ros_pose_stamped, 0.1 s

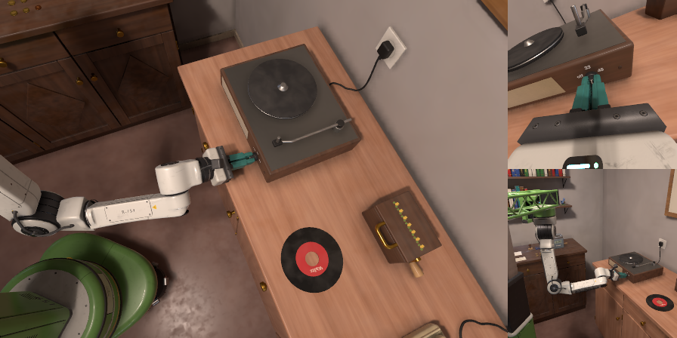R 607 -479 50, 67 -67 -31, -73 -67 -13, 8. Camera 291 -561 846, 34 6 -94, 37 -93 7
pose: {position: {x: 0.6070, y: -0.4791, z: 0.0500}, orientation: {x: 0.725, y: -0.360, z: 0.556, w: 0.189}}
gripper: {position: 0.0084}

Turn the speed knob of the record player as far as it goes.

pose: {position: {x: 0.6089, y: -0.4803, z: 0.0498}, orientation: {x: 0.613, y: -0.528, z: 0.586, w: 0.046}}
gripper: {position: 0.0054}
